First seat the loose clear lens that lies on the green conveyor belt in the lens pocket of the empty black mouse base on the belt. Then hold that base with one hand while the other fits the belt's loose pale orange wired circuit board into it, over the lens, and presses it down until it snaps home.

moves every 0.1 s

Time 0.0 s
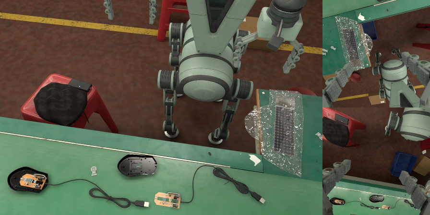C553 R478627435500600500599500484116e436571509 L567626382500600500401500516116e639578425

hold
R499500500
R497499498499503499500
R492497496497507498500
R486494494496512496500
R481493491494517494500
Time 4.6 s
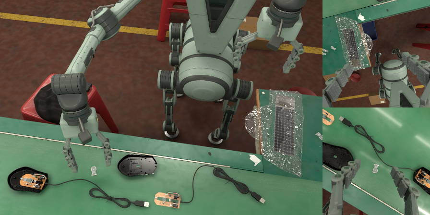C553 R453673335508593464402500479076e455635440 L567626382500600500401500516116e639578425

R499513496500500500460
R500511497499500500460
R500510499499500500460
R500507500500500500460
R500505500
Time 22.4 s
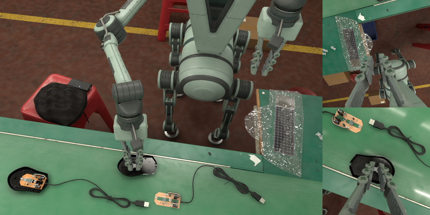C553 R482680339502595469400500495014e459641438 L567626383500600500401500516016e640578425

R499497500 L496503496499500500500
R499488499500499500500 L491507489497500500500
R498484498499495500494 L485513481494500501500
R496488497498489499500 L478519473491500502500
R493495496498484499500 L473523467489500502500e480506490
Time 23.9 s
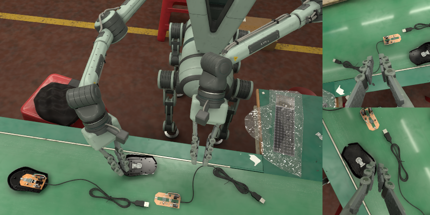C553 R473676334528591470427500432007e461635436 L525661332492584447401500516016e603596411

L470526462486500502500
L470525464487500502500e461529501
R499499500 L472524466488500503500e461533503
L479523474490501502500e470530504
L489521486494501501500
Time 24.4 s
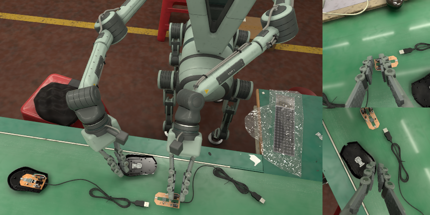C553 R473677334528591470427500432007e461636436 L512675315489572432401500516016e582613412

L496514495
L499506499
hold
hold
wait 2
R500503500 L500503499
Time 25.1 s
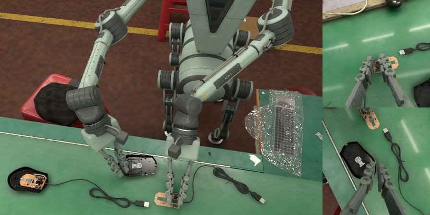C553 R473677334528591470427500432007e461636436 L511677314488571431401500517016e581616412

R500505499 L500506498
R500506499 L500507499
R500505500 L500506500
R500504500 L500505500
R500503500 L500504500
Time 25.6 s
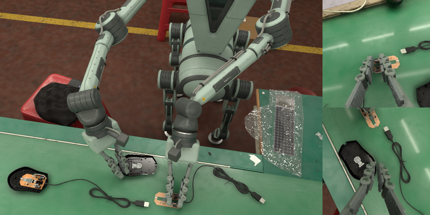C553 R473680334528591470427500432007e461637436 L511680314488571431401500516016e580618412

R500502500
L500501500500499500500
R500500500500500500493 L500500500500499500484
L500500500
hold
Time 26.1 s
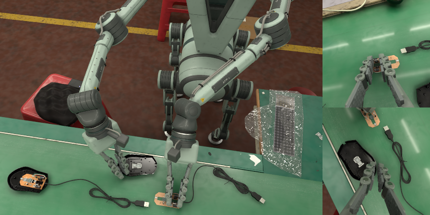C553 R473680334528591470427500432006e461637436 L511681314489571430401500516016e580619412

hold
hold
hold
hold
hold
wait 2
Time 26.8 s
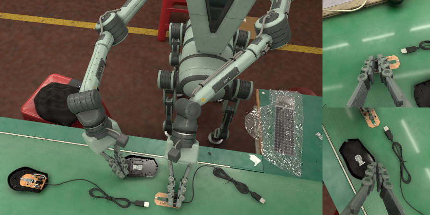C553 R473680334528591470427500432002e461637436 L511681314489571430401500516008e580619412

L500492500
L498484502
R500501501 L491481513500498500500
L482485525500497500500
L475491534500495499500
